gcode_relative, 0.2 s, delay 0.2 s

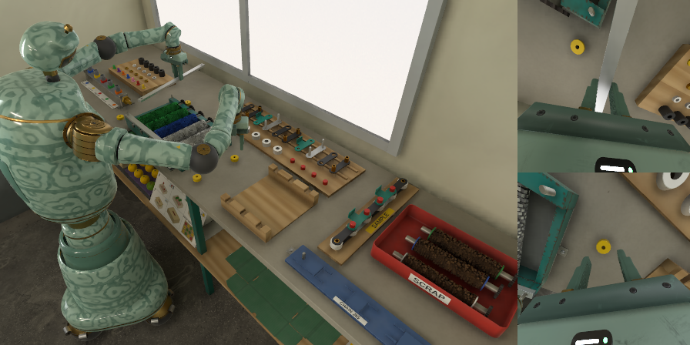R 540 -301 68, -3 0 -100, 71 -70 -2, 48. L 669 268 110, 1 0 -100, -23 97 -1, 21. Base. Camera -122 -1181 888, 50 56 -66, 74 -68 -2

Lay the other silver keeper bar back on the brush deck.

T2 G91 G1 X-9.4 Y-25.7 Z-0.1 A0.0 B0.1 C11.3 S0.0
